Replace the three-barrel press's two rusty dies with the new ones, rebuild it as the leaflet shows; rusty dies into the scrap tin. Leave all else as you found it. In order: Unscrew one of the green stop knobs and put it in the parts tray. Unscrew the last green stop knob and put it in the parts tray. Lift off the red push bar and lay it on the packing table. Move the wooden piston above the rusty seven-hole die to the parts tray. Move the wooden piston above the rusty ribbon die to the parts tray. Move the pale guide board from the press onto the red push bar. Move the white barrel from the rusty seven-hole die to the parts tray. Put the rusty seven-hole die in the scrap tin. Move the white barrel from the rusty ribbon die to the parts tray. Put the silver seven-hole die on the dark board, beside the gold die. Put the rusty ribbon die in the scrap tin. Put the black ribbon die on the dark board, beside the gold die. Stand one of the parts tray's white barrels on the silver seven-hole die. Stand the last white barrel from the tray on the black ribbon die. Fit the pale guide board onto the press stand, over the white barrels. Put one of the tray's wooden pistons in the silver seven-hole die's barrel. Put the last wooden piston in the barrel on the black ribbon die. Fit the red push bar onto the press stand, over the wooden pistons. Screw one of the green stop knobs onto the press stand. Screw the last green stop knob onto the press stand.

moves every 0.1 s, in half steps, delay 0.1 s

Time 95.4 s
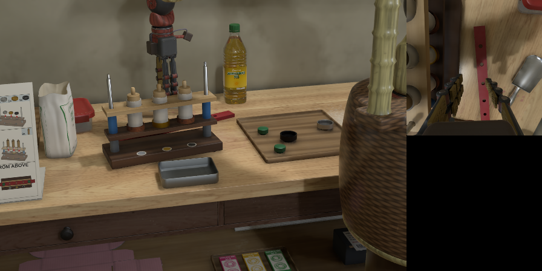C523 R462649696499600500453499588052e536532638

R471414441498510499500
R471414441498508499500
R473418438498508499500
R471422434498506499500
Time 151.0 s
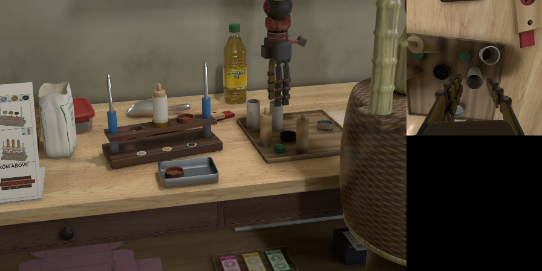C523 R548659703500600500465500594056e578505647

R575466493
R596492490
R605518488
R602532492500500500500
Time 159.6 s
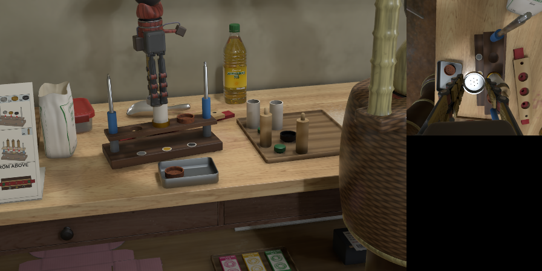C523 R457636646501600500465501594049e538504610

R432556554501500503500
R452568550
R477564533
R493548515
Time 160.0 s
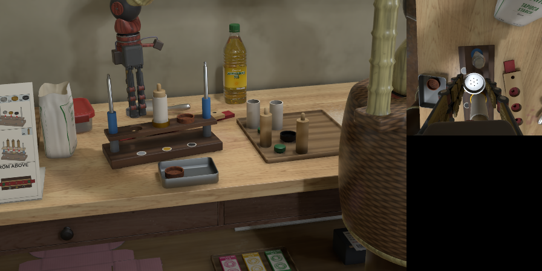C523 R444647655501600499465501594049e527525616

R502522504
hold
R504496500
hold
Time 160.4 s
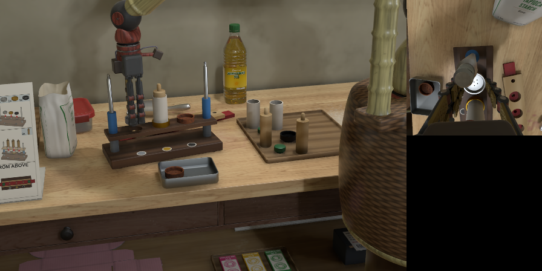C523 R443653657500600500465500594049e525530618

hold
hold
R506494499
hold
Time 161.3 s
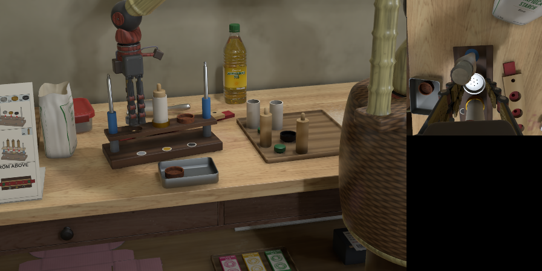C523 R443654657500600500465500594049e525530618

R506524499
R503520499500500500516
R503510499
hold
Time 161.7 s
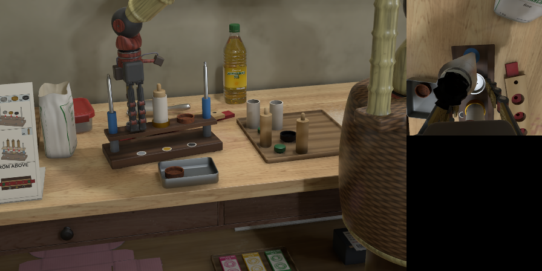C523 R443659657500600500465500594049e524534618

R504500498
hold
hold
hold
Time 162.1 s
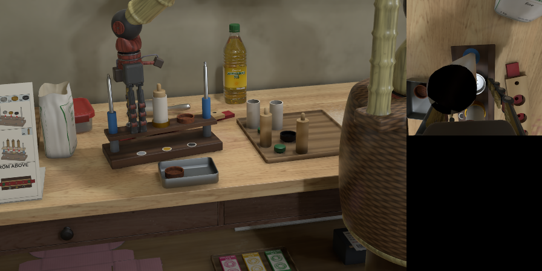C523 R443660657500600500465500594065e524534618

hold
hold
R503480499
R503462499502500501503
R510434499
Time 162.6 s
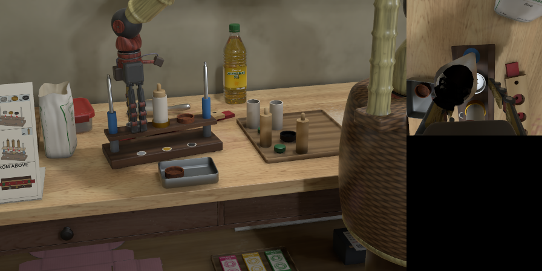C523 R443658657500600500465500594065e524533618

R520416498500498500500
R534406503500494500500
R547408508498490499500
R560418517498484499500
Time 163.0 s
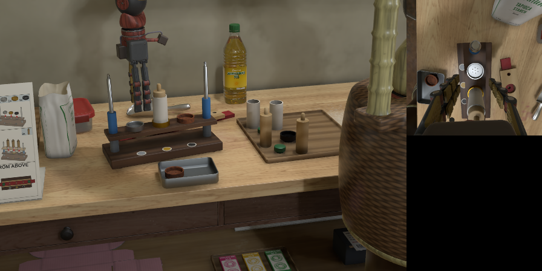C523 R448641658499600501462499592068e529520617

R566434527498476499500
R575462538498472499500
R579490543498470499500
R580524539501470498500
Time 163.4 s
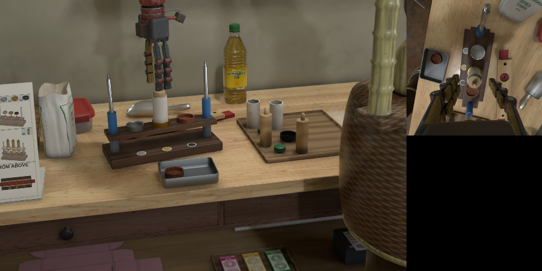C523 R462630664499600500447500585068e539507618

R576550529501470498500
R564568519501474498500
R548572509500480500500
R529560502
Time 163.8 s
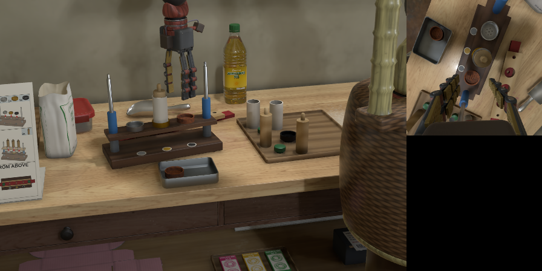C523 R474640670500600500432500573068e544506623

R516544501
R507520500
hold
hold
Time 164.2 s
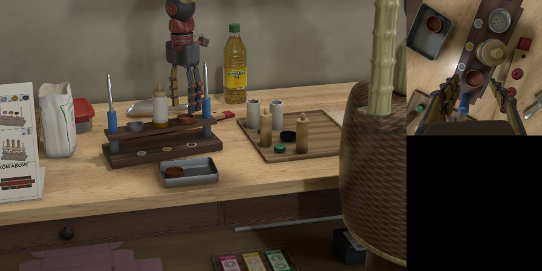C523 R478651671500600500429500570068e543511625

R501494498500498500500
hold
R502506501500500500500
R503524499
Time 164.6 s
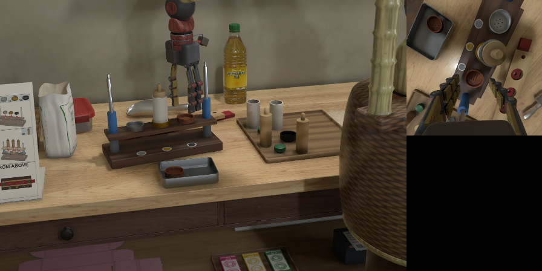C523 R478651671500600500428500569068e543511625

R503536499
R503538499
R503526499
hold
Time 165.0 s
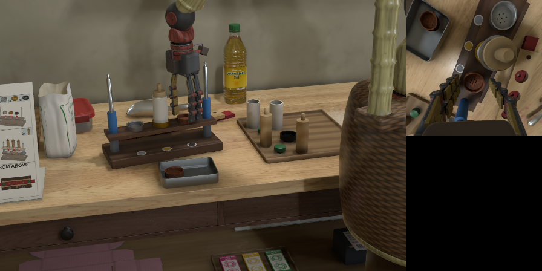C523 R478658671500600500428500570068e541516627

hold
R503494499
R503496499500500500474
hold
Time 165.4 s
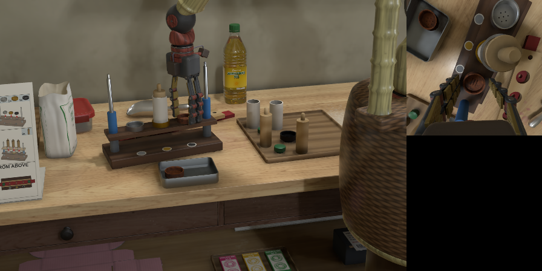C523 R478659671500600500428500570068e541517627

hold
hold
hold
hold
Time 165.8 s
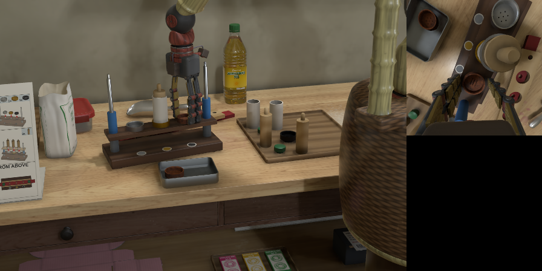C523 R478659671500600500428500570059e541517627

hold
hold
hold
hold
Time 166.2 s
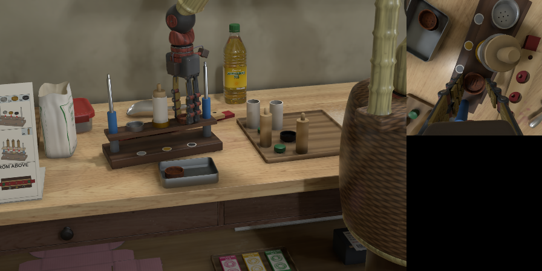C523 R478659671500600500428500570049e541517627

R503496499500500500490
hold
hold
hold
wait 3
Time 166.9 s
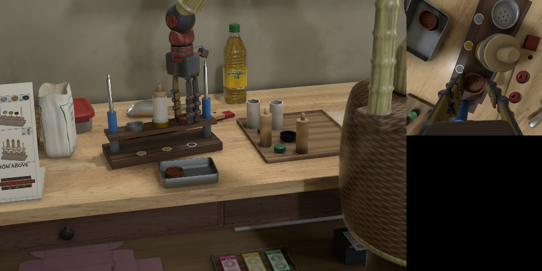C523 R478659671500600500428500570049e541517627

R504482498
R503464495
R506446475502504501500
R514444452500512500500
R520460423500522500500
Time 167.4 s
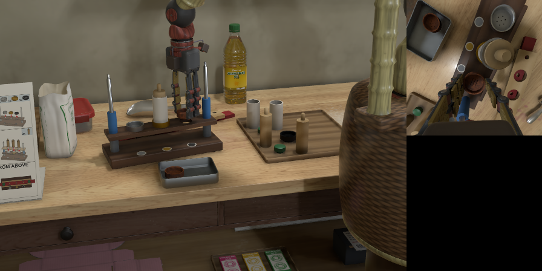C523 R478655670500600500429500570049e543512625

R522484405500530500500
R524508395498538499500
R523522396498546499500
R525532397498548499500
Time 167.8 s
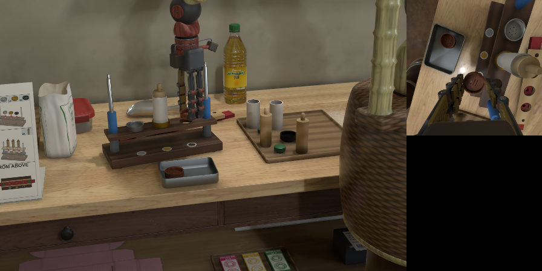C523 R482650650499600501445499584049e545503615

R525538400498546499500
R522550410500536500500
R519560425500526500500
R512556451499516502500
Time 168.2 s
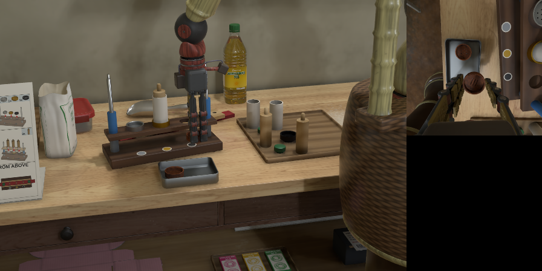C523 R486657632500600500472500596049e542503605

R508544477
R504522493
R504504498
hold
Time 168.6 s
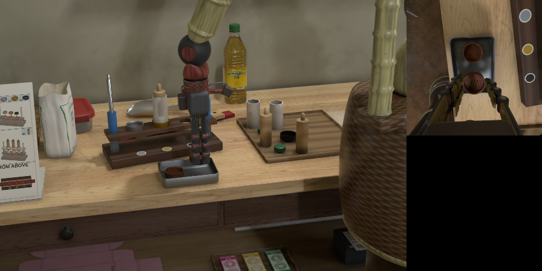C523 R488669623500600500482500598049e539509604

R504496498
hold
hold
R502514501
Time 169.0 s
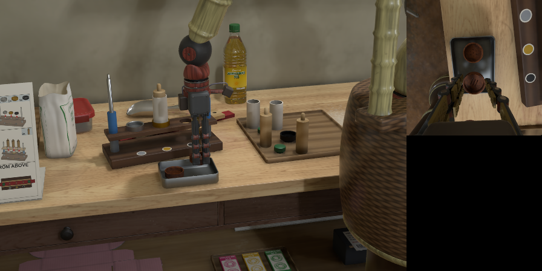C523 R488669623500600500482500598049e539509603

R503532499
R504542498
R501536498500500500513
R503520499
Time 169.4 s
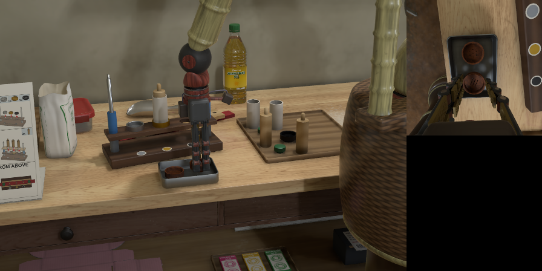C523 R488675623500600500482500598049e536514604

hold
hold
hold
hold
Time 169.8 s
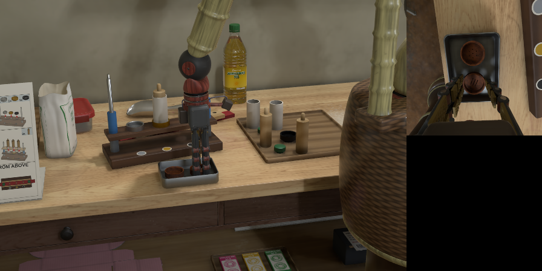C523 R488678623500600500482500598049e535516605

hold
hold
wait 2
R503486499
R503476499
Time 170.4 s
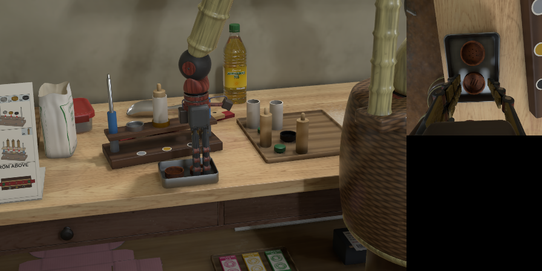C523 R488678623500600500482500598062e535516605

R501468498
R504470500500500500506
R512470510
R527472524
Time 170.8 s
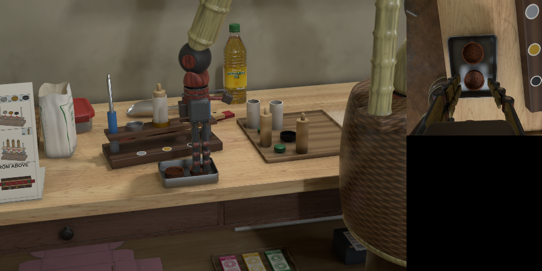C523 R488673623500600500482500598062e537512604

R547464546
R562458563500498500500
R571454571
R574454573500498500500
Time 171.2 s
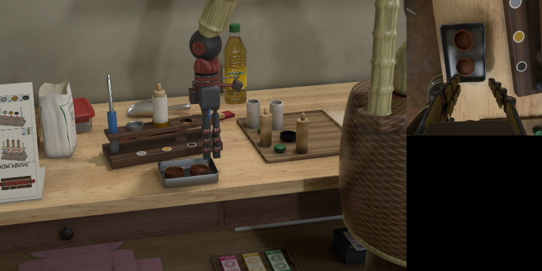C523 R497666632500600500481500598068e544506609

R574456573500492500500
R574458573501488498500
R576458574501488498500
R576460574501488498500
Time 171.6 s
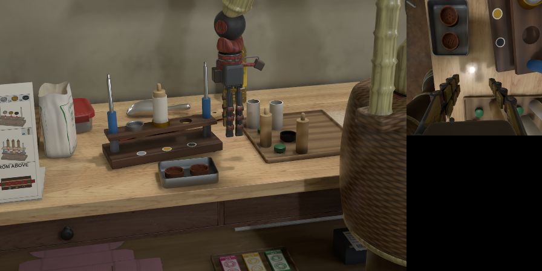C523 R512658648499600500476500597068e556498617

R583464571501488498500
R586470569501490498500
R590482564501492498500
R593496559501494498500
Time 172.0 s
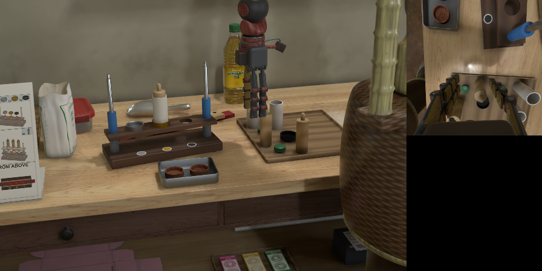C523 R526651661499600499469500595068e568492624

R593516552501496498500
R587532546501496498500
R568558531501498498500
R544574521
